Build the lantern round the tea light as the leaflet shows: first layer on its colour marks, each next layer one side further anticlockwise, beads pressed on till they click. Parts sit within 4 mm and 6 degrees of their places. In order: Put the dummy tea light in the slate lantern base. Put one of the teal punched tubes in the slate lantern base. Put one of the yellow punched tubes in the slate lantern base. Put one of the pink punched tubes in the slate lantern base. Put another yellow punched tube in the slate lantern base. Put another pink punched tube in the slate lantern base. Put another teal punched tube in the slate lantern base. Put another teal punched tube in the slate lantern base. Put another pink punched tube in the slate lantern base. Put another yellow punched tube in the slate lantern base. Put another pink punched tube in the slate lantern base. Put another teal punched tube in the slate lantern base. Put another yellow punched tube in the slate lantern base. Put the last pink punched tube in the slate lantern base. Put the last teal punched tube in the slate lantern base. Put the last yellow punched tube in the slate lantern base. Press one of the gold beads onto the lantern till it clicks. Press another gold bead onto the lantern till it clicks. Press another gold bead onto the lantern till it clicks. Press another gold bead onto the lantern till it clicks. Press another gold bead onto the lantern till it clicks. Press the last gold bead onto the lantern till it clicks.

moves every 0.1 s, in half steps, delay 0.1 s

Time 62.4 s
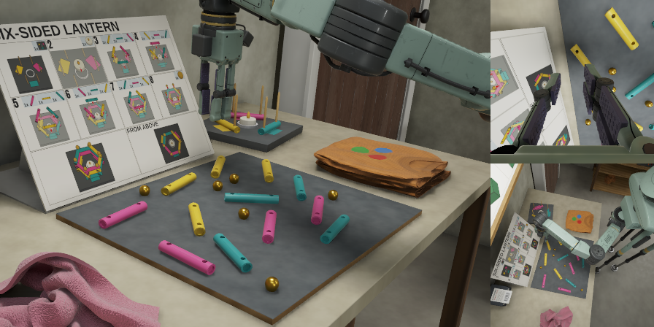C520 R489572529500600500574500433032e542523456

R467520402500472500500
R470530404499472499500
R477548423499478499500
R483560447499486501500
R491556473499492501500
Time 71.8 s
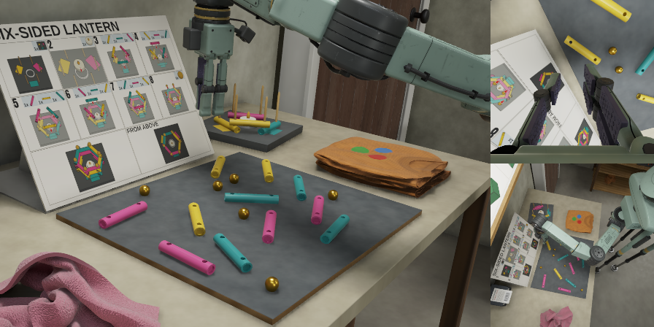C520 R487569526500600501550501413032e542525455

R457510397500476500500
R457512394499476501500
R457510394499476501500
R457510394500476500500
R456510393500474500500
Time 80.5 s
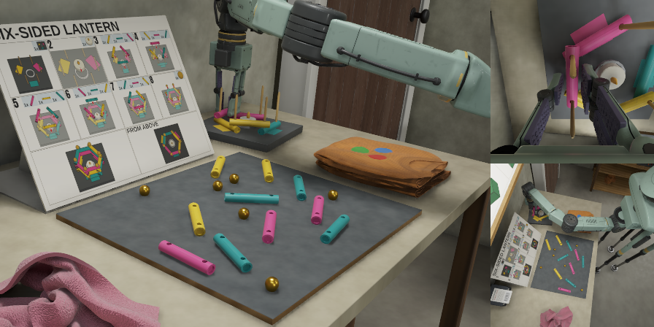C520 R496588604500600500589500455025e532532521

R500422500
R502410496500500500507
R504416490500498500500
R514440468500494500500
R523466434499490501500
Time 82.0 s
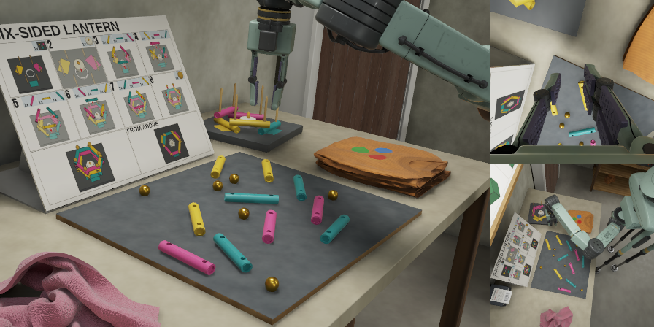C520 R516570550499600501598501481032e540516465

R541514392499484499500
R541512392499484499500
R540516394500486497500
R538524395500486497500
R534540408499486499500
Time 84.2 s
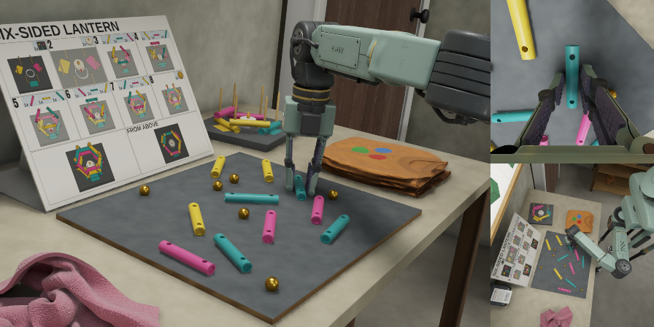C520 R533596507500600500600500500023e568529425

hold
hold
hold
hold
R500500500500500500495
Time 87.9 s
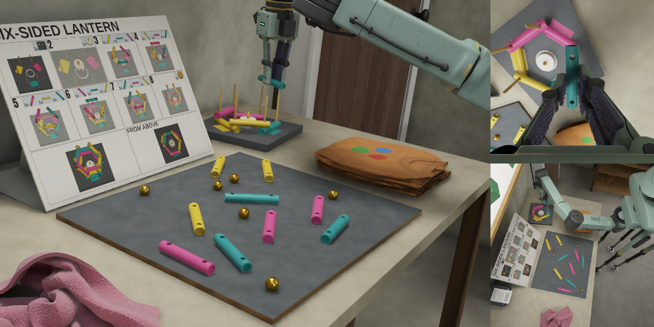C520 R521570605500600500584500555016e535516516

R500518500
R500522500
R500528500
R500542500
R500552500
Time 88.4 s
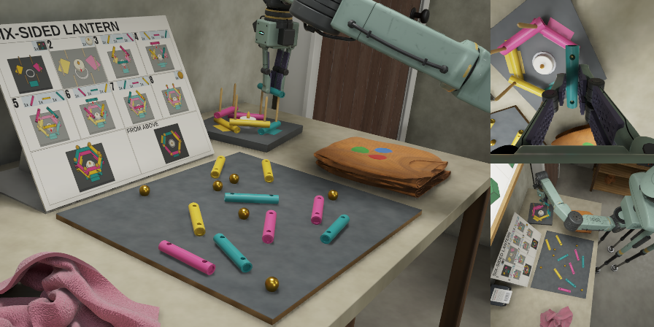C520 R521574605500600500584500555016e534519516

R500556500
R500552500
R500536500
R500520500
R500508500
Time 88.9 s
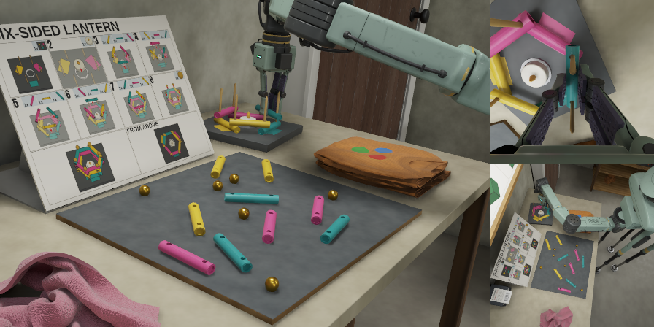C520 R521588605500600500584500555016e532524516

hold
hold
R500500500499500499510
R500500500499500499509
hold
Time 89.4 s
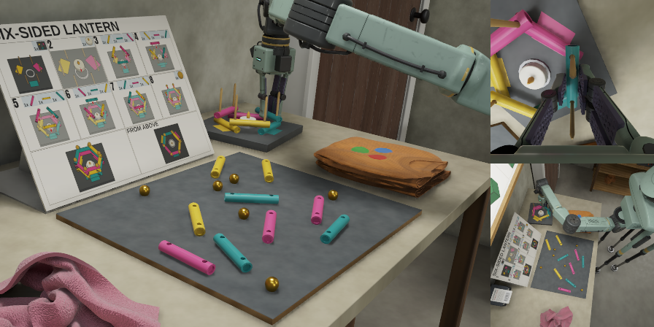C520 R521589605500600500584500555021e532525516

hold
R500492500
R500478500
R500450500
R500420500
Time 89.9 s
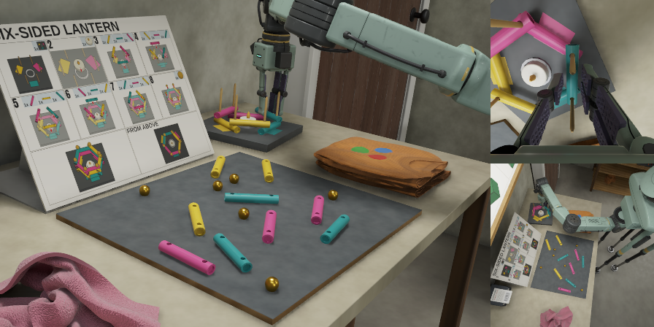C520 R521586605500600500584500555025e533524516

R499410496500500500507
R499418487
R495440463
R492462430500502500500
R488482403
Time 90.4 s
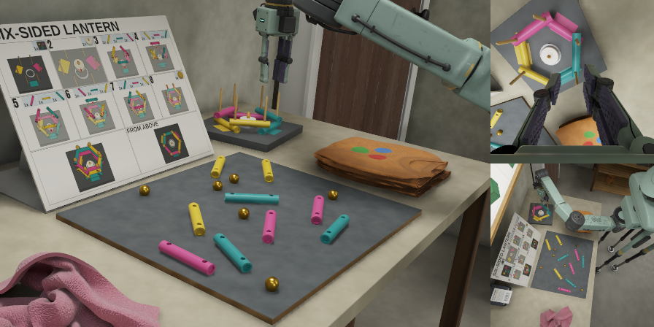C520 R520566600500600500584500555032e535515513

R487496391500502500500
R489506387
R489510387499502499500
R487510385499504499500
R487508385
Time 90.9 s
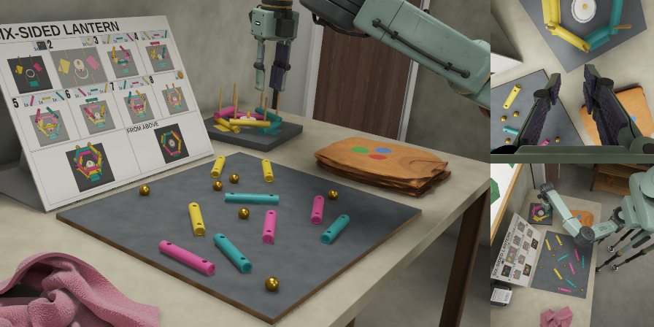C520 R517566571500600500585500553032e536512485

R487508388
R487508385499502499500
R487510388
R487510388499502499500
R487508385
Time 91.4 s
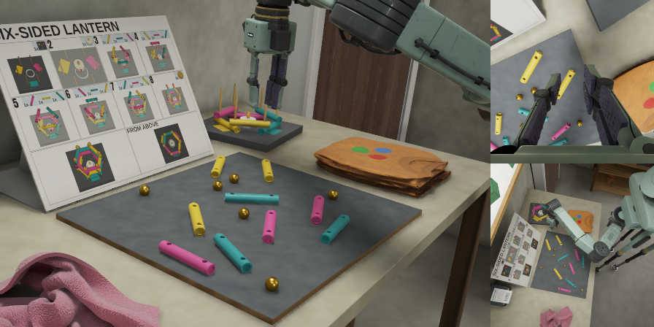C520 R514568540500600500586500551032e544515458

R487508385500502500500
R487508385500502500500
R487508388499502499500
R489508389497502500500
R487508385497504500500
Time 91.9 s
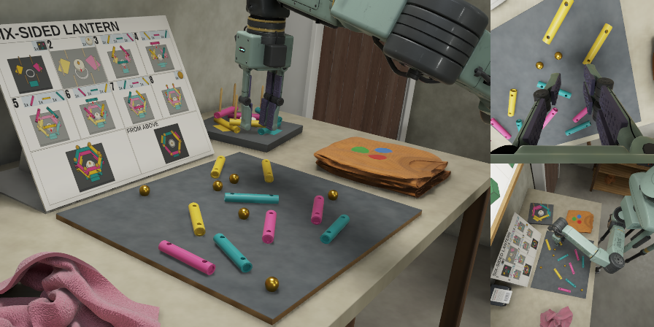C520 R511570510500600501587500550032e558520436

R489508387
R487508391500502500500
R486510386
R487508388
R487508385497502500500
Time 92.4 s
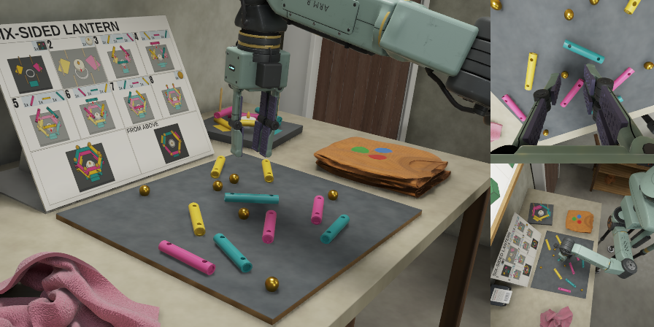C520 R508573480500600501588500548032e574526422

R487508388
R487512388500502500500e547496480
R489518389500502500500e543492484
R490532402
R492554425499502501500
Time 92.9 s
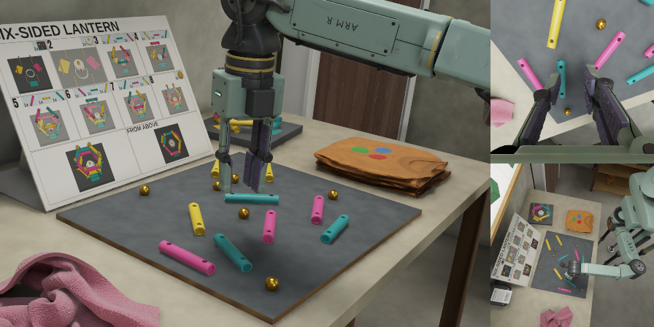C520 R505576450500600501589499546032e586527416

R494562450
R498550480
R500530497
R500514503
hold
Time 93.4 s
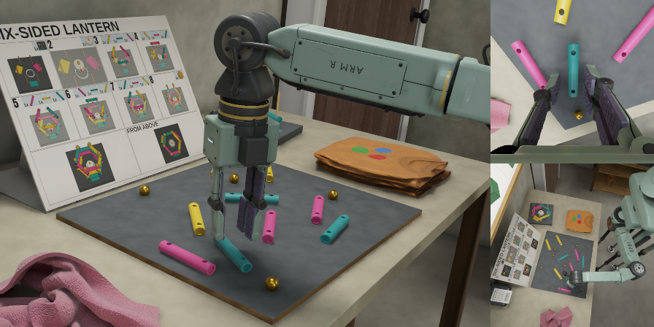C520 R504588441500600500589500545032e590534413

hold
R500516500
R503532500500498500491
R503536500
R501528501
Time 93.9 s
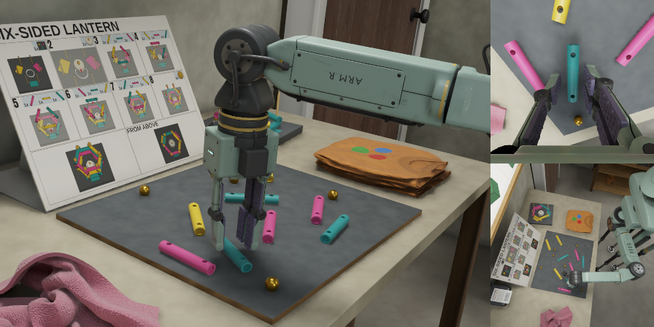C520 R504593441500600500589500546030e590536413

R500518500
R500506500
R500500500
R500498500500500500490
R500500500
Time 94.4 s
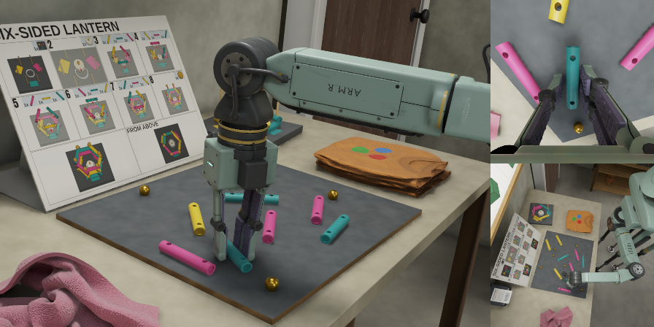C520 R504596441500600500589500546023e590538412

hold
hold
hold
R500500500499500499495
hold
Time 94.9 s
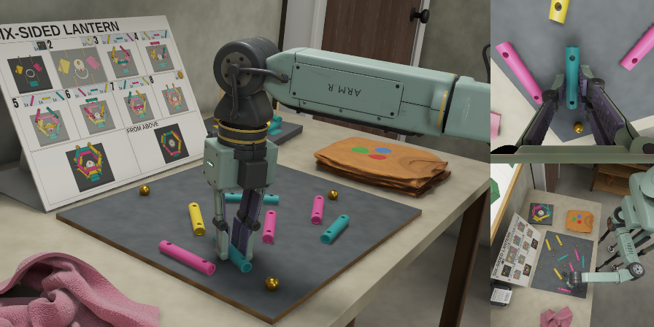C520 R504596441500600500589500546016e590538412

hold
R500486500
R500466503
R501438510500498500500
R501418524501496501500
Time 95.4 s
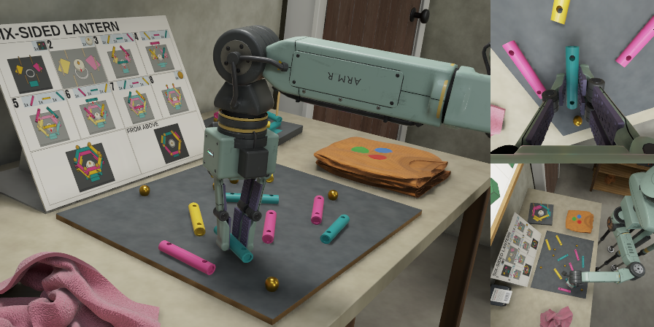C520 R504591441500600500589500546016e590536413

R500418552500490500500
R501436579500486500500
R503462599500482500500
R503478610501478499500
R503488613501478499500
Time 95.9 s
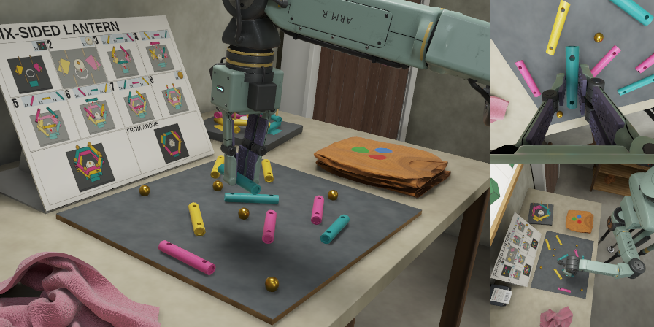C520 R505574460500600499582501557016e585525417

R503492613501478499500
R503494613500478500500
R503494613501478501500
R501494612501478501500
R503492613501478499500
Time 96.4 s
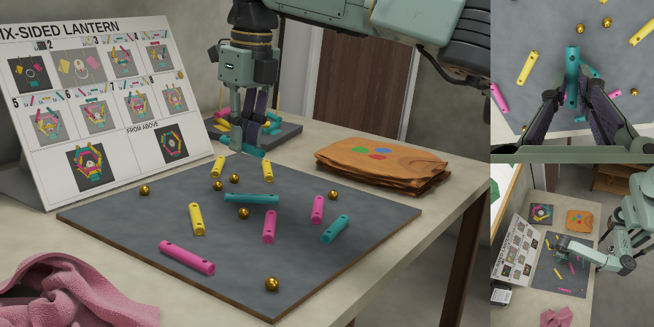C520 R505572490500600499569501572016e571519426

R503492613501478499500e441484556
R503492610501478501500e435510556
R503494613501478501500e435510562
R503494613501478501500e442494572
R503492610500478500500e448488576
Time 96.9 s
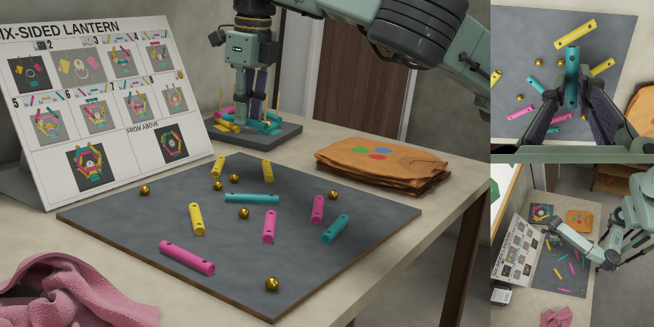C520 R506570521500600499553500585016e554517442

R503492613500478500500e443510582
R503494613501478501500e445514585
R503494613501478501500
R503492613501478501500
R503492613501478501500
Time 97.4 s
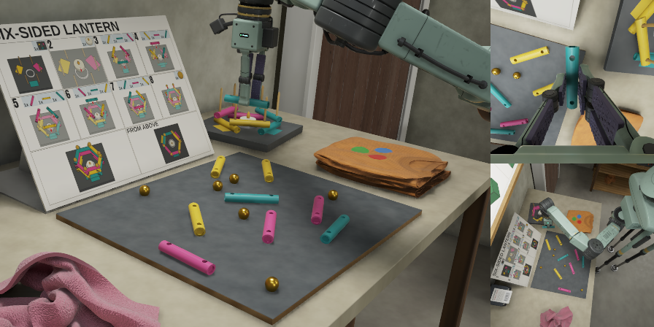C520 R506568551500600499534501594016e540516465

R503494610501478501500
R503494610500478500500
R503492610500480500500
R503492613501478501500
R503492613503478503500
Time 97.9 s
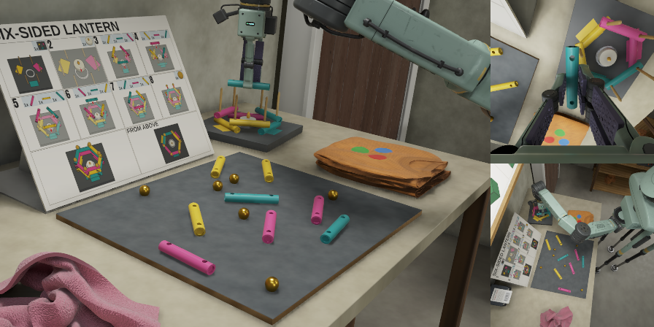C520 R507566581501600499515501599016e534514493

R501494612501478501500
R501502609501480501500
R500510596501482501500
R500518566501486501500
R499524534
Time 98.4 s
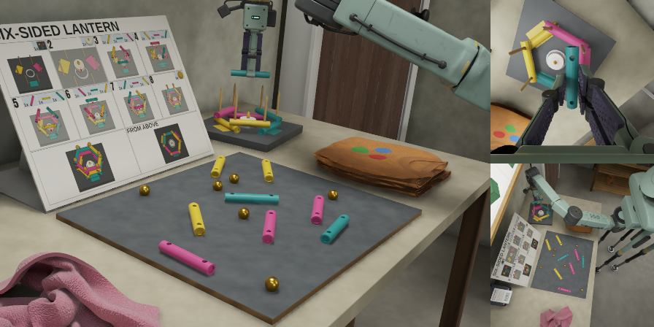C520 R508567609501600499496501600016e537516523

R497516511
R499506501
hold
hold
R500506500
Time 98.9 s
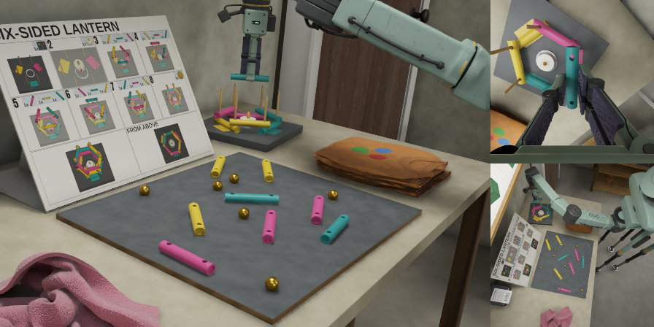C520 R508569612500600500495500600016e538518527

R500510500
R500516500
R500518500
R500524500
R500528500
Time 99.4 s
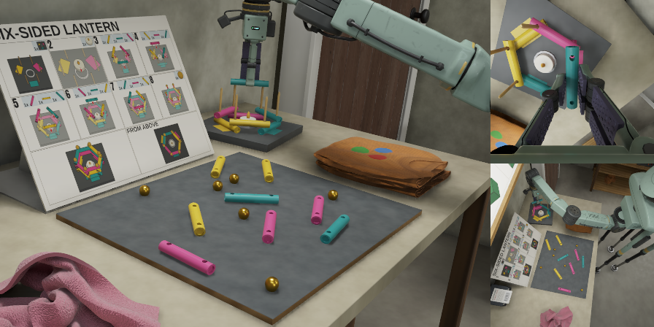C520 R508573612500600500495500600016e537520527

R500532500
R500536500
R500540500
R500536500
R500528500
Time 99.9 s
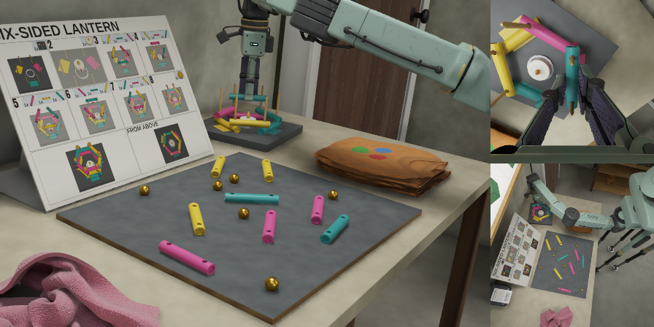C520 R508582612500600500495500600016e536524526

R500516500
R500508500
hold
hold
R500500500500500500510
R500500500500500500509
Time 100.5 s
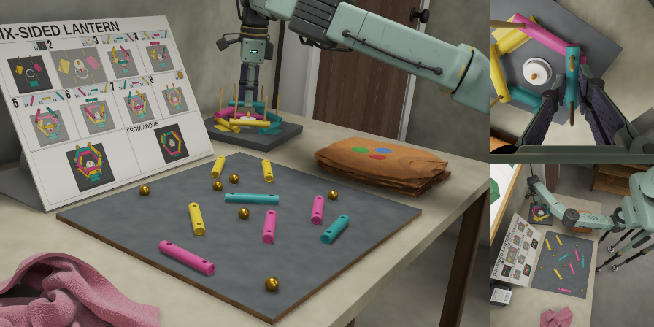C520 R508585612500600500495500600016e535525526

hold
hold
hold
hold
R500492500
R500478500
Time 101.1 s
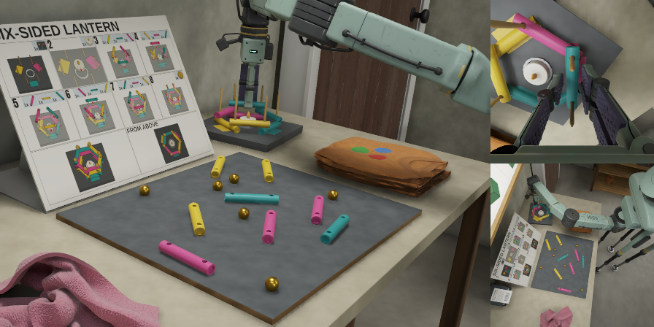C520 R508585612500600500495500600025e535525526

R500454500500500500507
R500428500
R499420490500502500500
R498432474
R493450446500506500500
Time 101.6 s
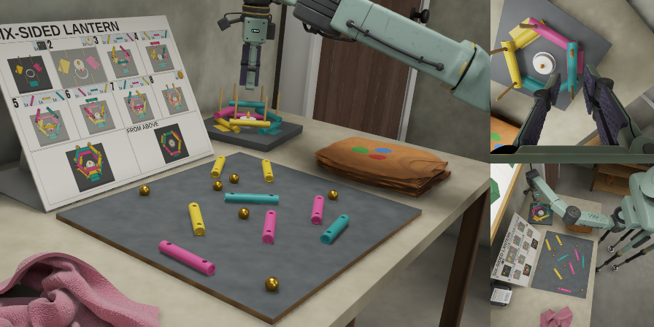C520 R508572612500600500495500600032e537519526

R491474418500510500500
R487492396499512499500
R487502388499514499500
R487506388499514499500
R487506388501514499500
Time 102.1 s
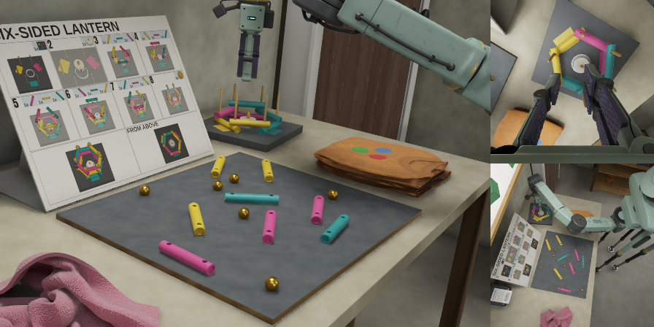C520 R505565589499600500504500600032e535514504

R486508386499514499500
R487508388499512499500
R489508389499512499500e515512403
R487508385499514499500
R487508391499514499500
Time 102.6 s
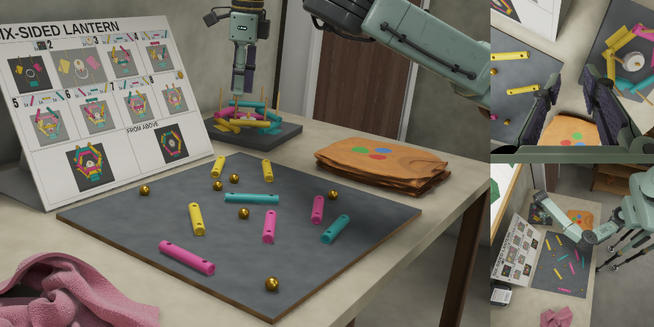C520 R502567559499600500516500599032e537514476

R486508389499512499500
R486508386500514500500
R489508389500514500500
R489508389499512499500
R487508391499512499500
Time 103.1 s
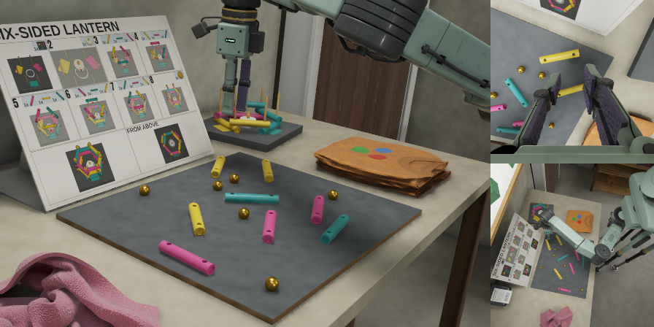C520 R499569529499600501529500596032e546517452

R487508388499514499500
R487508388500514500500
R487506388500512500500
R487506391497512500500
R487508391497514500500
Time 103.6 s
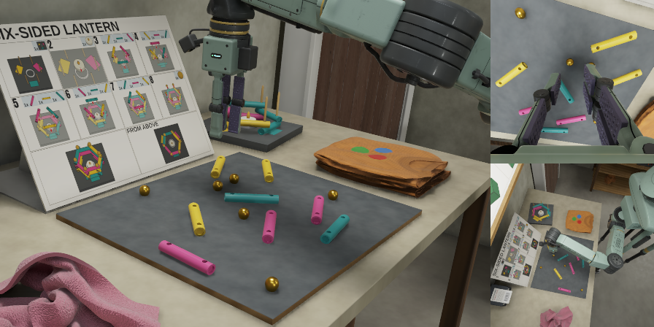C520 R496571500500600501540499592032e558522435

R487508388500514500500
R489506389500512500500
R487508388499512501500
R486508389499512501500
R486508389499514499500
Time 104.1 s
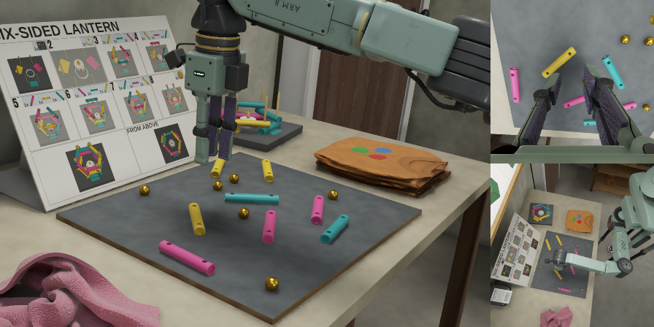C520 R493573473500600501550500587032e570526424

R489512392499514499500
R489518389499512501500
R490534402499510501500
R492554425500510500500
R494560456
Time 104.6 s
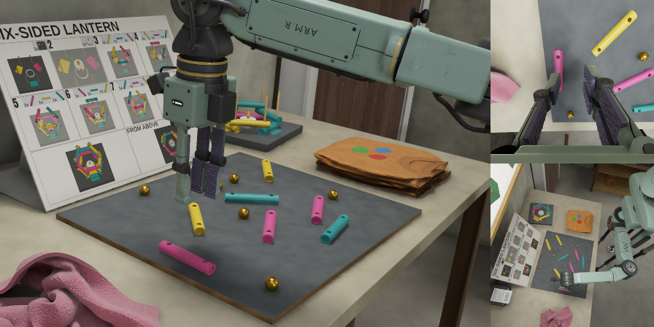C520 R490576443500600500560500580032e576531419

R496548482499502501500
R499532496
hold
hold
hold
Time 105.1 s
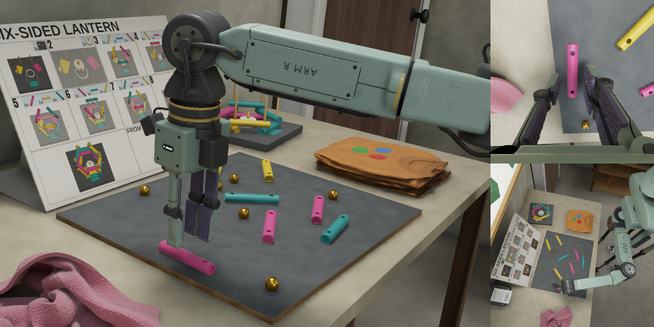C520 R489588435500600500563500578032e577536418

R500500500
R500504500
R500518500
R503530500500500500491
R503534500
R500528500
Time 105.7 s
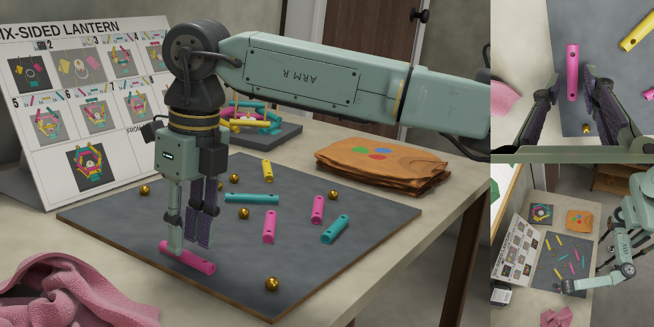C520 R489592435500600500563500578031e577538418

R500518500
hold
hold
R500498500500500500490
hold
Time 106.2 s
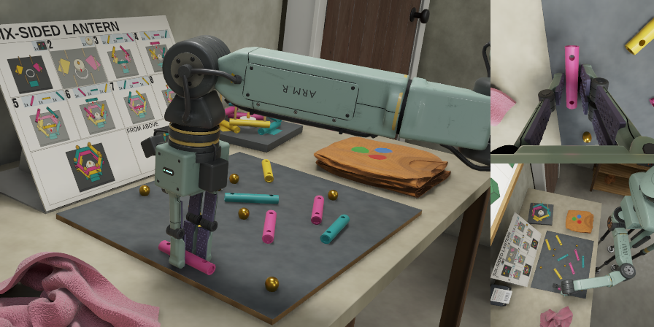C520 R489596435500600500563500578023e578540417

hold
hold
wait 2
R500500500500500500495
hold
hold
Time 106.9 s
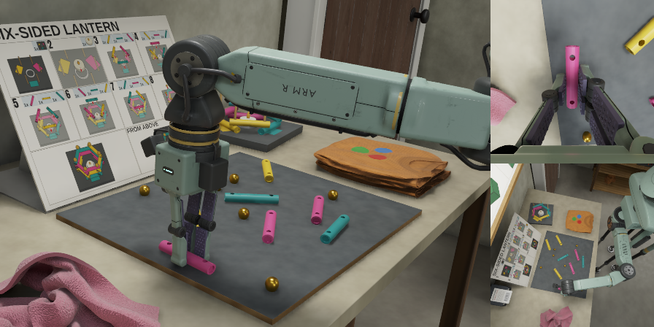C520 R489596435500600500563500578016e578540417

hold
hold
R500486500
R500468500
R500438508e494478506
R502418523
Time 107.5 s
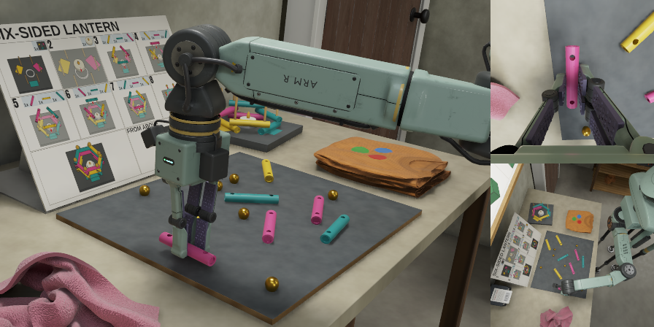C520 R489591435500600500563500578016e578538417

R503420550499504499500
R505432578499506499500
R506458596500506500500
R509478605500506500500
R507488609501506499500
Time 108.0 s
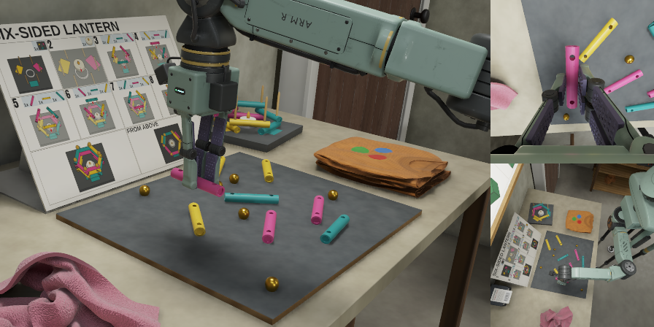C520 R490574453500600499566501575016e574530421

R508492611501506499500
R508494613501506499500
R507492612501508501500
R507492612501508501500
R509492608501506499500
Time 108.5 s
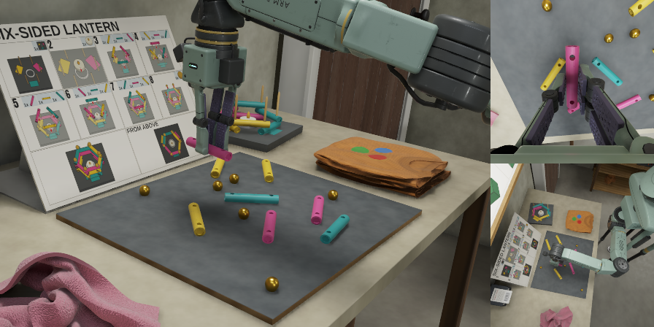C520 R492572483500600499570501571016e564526428

R508492611501506499500
R508492611500506500500
R507494609500506500500
R507492609501506501500
R506492610503508500500
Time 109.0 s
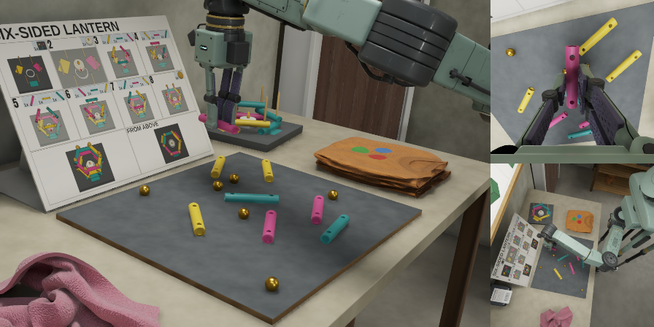C520 R494570512500600499574500567016e552523442

R506492610501508499500
R506494610500506500500
R506492610501506501500
R504492612501506501500
R504492609501506501500
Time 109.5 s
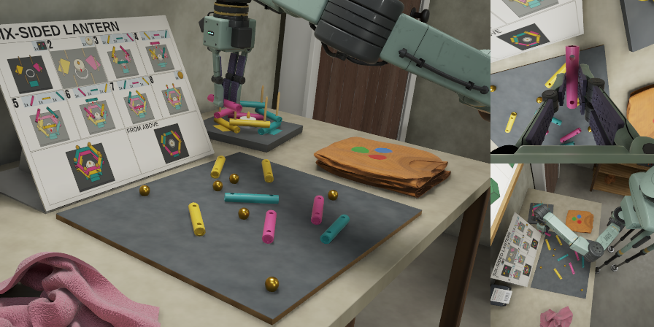C520 R496568542500600500578500562016e540520462

R504494609501506501500
R504492612501506501500
R501494612500506500500
R501494609500508500500
R501500606501508501500
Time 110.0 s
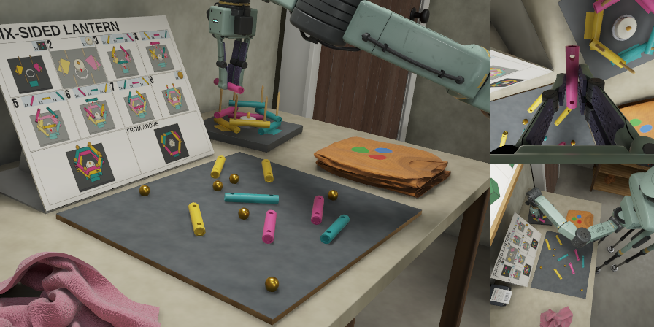C520 R497566569501600499581500559016e533519488

R502508592
R500518564501502501500
R499524534501502501500
R498518510
R500506503
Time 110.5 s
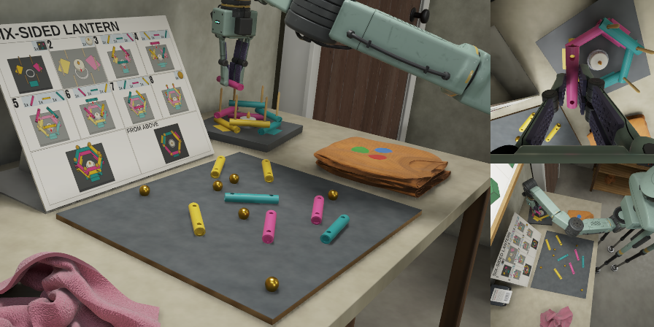C520 R497569590500600500584500555016e532521508

hold
hold
R499504499
R499510499
R500516500
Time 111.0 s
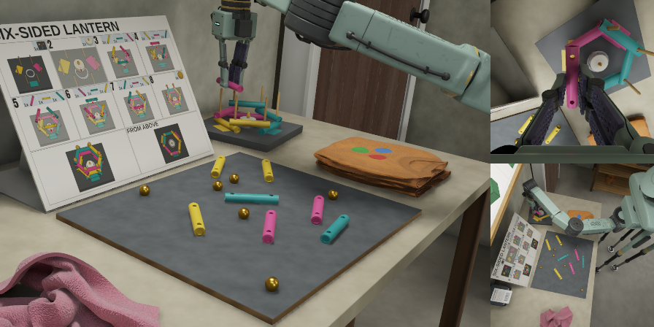C520 R497570590500600500584500555016e532522508

R500518500
R500524500
R500528500
R500534500
R500536500
